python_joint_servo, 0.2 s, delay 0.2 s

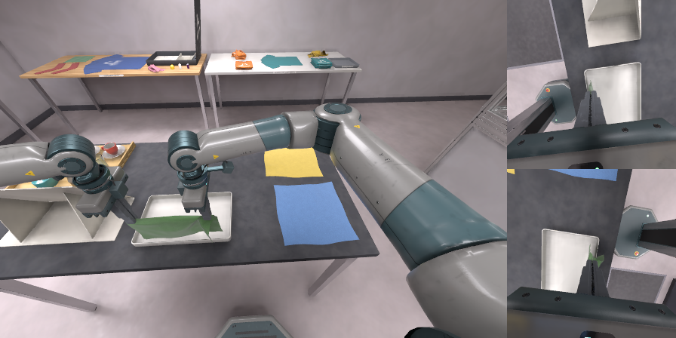R joints 86 0 -93 105 -95 88 14, 449 128 161, 0 0 -100, -100 -1 0, 2. L joints 102 69 -112 130 -94 79 -29, 447 360 161, 0 0 -100, 100 1 0, 2. Torso joints 802. Base. Camera 136 -1 678, 70 -4 -71, -5 -100 0
right.servo_j([1.497, 0.005, -1.617, 1.826, -1.657, 1.542, 0.241])
right.gripper.move(0.002)
left.servo_j([1.773, 1.202, -1.959, 2.265, -1.646, 1.370, -0.501])
left.gripper.move(0.002)
torso.move(0.802)
base.move(0.000, 0.000, 0.000)

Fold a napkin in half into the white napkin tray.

right.servo_j([1.467, 0.009, -1.640, 1.787, -1.680, 1.522, 0.209])
right.gripper.move(0.003)
left.servo_j([1.727, 1.176, -1.970, 2.218, -1.673, 1.335, -0.525])
left.gripper.move(0.003)
